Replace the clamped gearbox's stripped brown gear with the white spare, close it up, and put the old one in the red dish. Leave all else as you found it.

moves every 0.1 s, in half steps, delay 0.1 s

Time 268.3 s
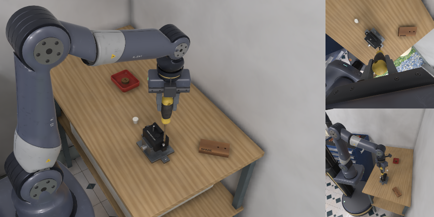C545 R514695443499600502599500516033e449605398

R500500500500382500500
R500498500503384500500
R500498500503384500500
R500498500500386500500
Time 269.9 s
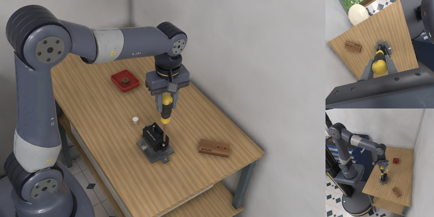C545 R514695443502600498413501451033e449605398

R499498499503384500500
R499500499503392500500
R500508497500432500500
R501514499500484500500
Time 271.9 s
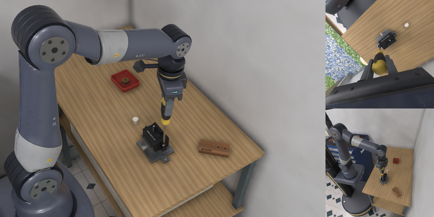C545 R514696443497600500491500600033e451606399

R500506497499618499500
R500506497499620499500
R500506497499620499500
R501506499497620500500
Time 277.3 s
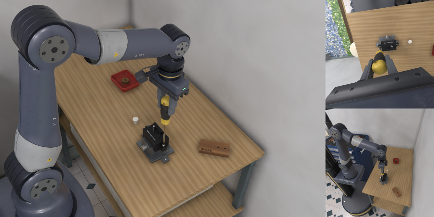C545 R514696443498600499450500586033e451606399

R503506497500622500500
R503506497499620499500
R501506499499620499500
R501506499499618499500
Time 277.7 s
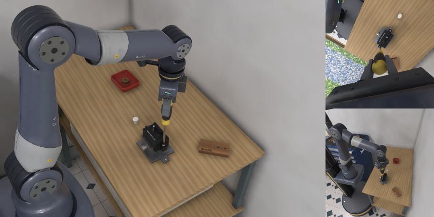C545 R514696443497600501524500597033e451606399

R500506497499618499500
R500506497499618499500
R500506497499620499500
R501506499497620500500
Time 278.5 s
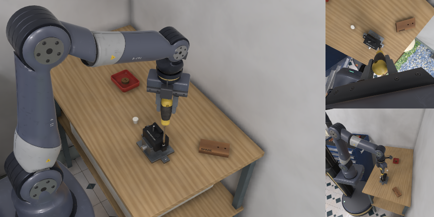C545 R514696443500600503598501483033e449605398

hold
hold
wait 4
R500498497
R499492499501494499500
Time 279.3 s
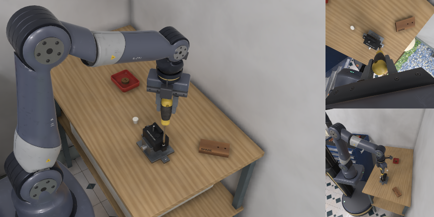C545 R514696443500600503598501482033e449605398

R500490500501452499500
R500494500500408500500
R501498499500388500500
R501498499500382500500
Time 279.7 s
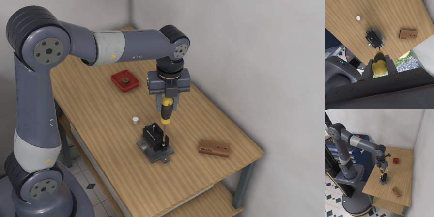C545 R514695443499600502593500537033e449605398

R500498500500384500500
R500500500503382500500
R500500500503384500500
R500500500500386500500
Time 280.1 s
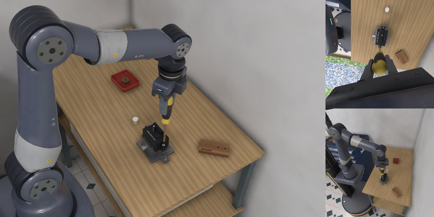C545 R514695443497600501542500591033e450605398

R500498500500382500500
R499498499500382500500
R499500499501382499500
R499500499501384499500
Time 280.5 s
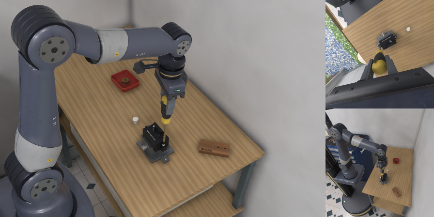C545 R514695443498600498457500590033e451606399

R499498499500384500500
R499498499500382500500
R499500499501384501500
R499500499501384501500
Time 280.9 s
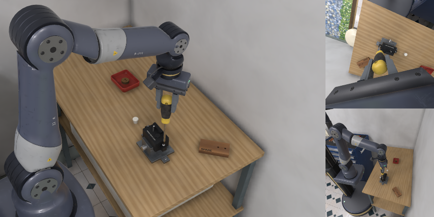C545 R514695443500600497403500525033e450605399

R500498497501384499500
R500498497501382499500
R499498499501384499500
R499500499500384500500
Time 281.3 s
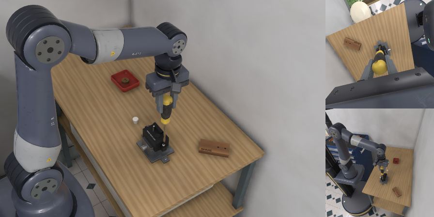C545 R514695443502600498419500442033e449605398

R499498499500384500500
R501500499501390499500
R500506497501432499500
R500514497500484500500
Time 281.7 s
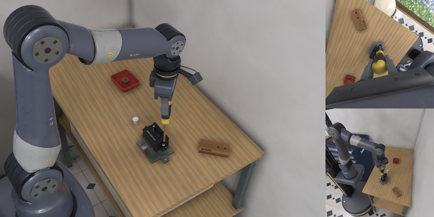C545 R513695443503600500486500401033e448605398

R501510499499544501500
R500506500500592500500
R500506500499614499500
R500506500499618499500
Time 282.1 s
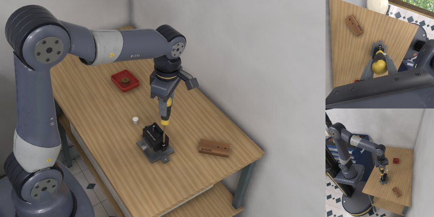C545 R513696443502600499439500421033e449605398

R503506500500618500500
R501506499500620500500
R503506500499620499500
R501506499499618499500
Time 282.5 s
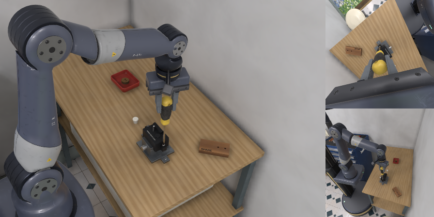C545 R513696443500600498401500485033e450605399

R501506499499618499500
R501506499499620499500
R501506499499620499500
R503506497499618499500
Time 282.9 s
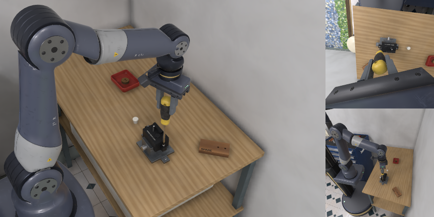C545 R513696443498600498425500566033e451606400

R503506497500618500500
R503506497499620499500
R501506499499620499500
R501506499499620499500
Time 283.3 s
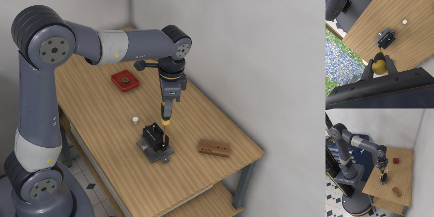C545 R514696443497600500502500600033e451606399

R501506499499620499500
R501506499499620499500
R500506497499618499500
R500506497499618499500
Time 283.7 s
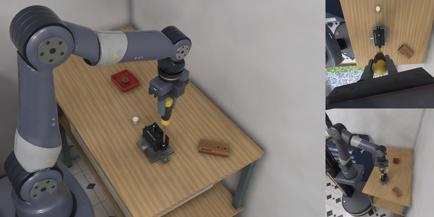C545 R514696443498600502579501562033e450605399

R500506497499618499500
R500506497499612499500
R501506499499570499500
R501506499500526500500
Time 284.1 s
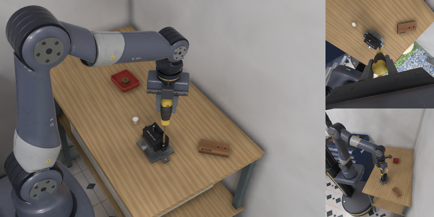C545 R513696443500600503599500486033e449605398

R501506499500506500500
hold
hold
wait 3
R500498500
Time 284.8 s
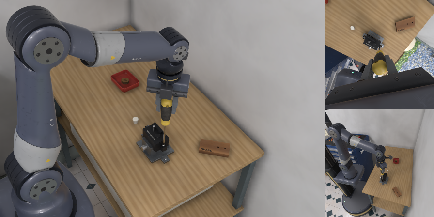C545 R514696443500600503598501482033e449605398

R500492500499492499500
R500490500500452497500
R501494499501410499500
R501498499501388501500
R500498500501384501500
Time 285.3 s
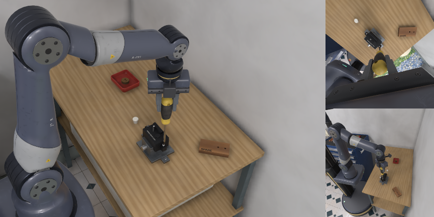C545 R514695443500600503599500517033e449605398

R499498499500384500500
R499500499500384500500
R500500500501384501500
R500500500503382500500
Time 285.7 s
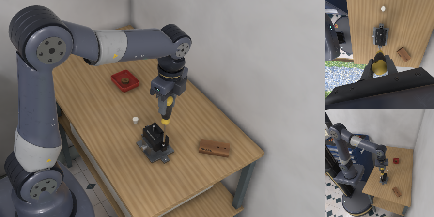C545 R514695443497600501551501586033e450605399

R500498500501382499500
R499498499500384500500
R499498499500382500500
R500500500501384499500
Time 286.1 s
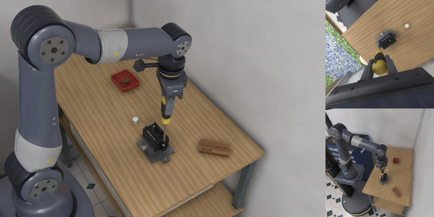C545 R514695443497600499467500594033e451606399

R500500500501384499500
R499500499500382500500
R499498499500384500500
R499498499501386501500
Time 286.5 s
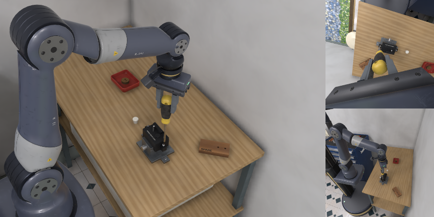C545 R514695443499600497406501535033e450605399

R500498497501382501500
R500500497501384499500
R499500499501384499500
R499498499501382499500
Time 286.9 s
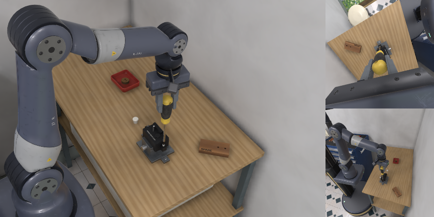C545 R514695443502600498413500451033e449605399

R500498497500382500500
R500500497500390500500
R500508497500432500500
R499512499501484499500
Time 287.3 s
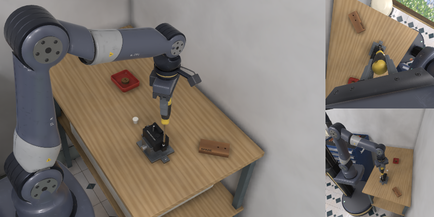C545 R513695443503600499479500402033e448605398

R501510499500544500500
R500506500499592499500
R500506500499614499500
R501506499499620499500
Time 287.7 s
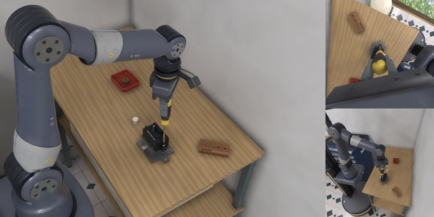C545 R513696443502600499458500409033e449605398

R503506500500618500500
R503506500500618500500
R501506499499618499500
R501506499499618499500
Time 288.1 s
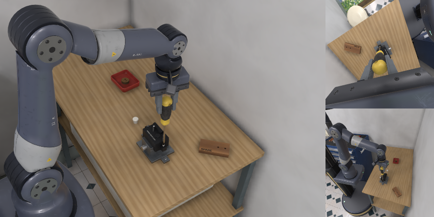C545 R513696443501600497403500475033e450605399

R501506499499618499500
R501506499499618499500
R501506499499620499500
R501506499499620499500
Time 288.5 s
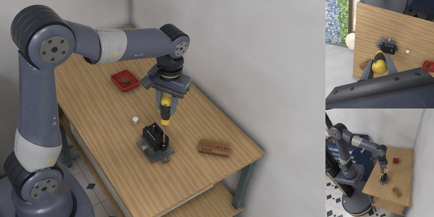C545 R513696443498600498418500557033e451606400

R503506497499620499500
R503506497499620499500
R503506497499618499500
R501506499499618499500
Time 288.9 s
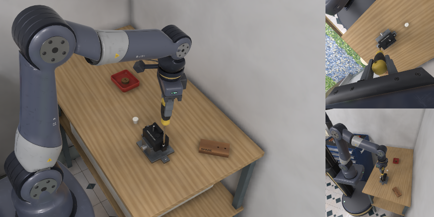C545 R514696443497600500503500600033e451606399

R501506499499618499500
R500506497499620499500
R500506497499618499500
R500506497499620499500
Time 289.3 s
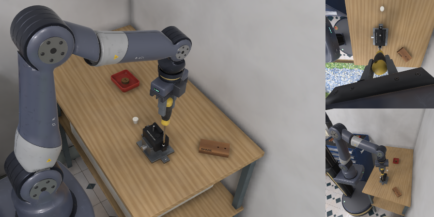C545 R514696443497600502571500571033e450605399

R500506497499618499500
R500506497499612499500
R501506499499570499500
hold
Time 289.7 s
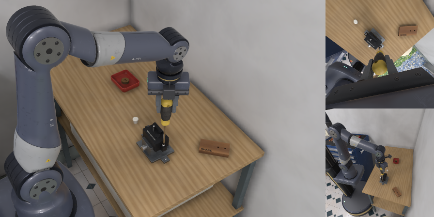C545 R513696443500600503600500493033e449605398

R501506499499506499500
hold
hold
hold
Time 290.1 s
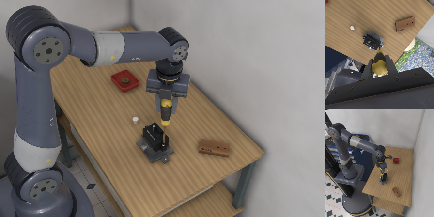C545 R514696443500600503598501482033e449605398

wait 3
R501498499
R501492499500492500500
R501490499501452499500
R500494500501410499500
R500496500500388500500
R500498500500384500500
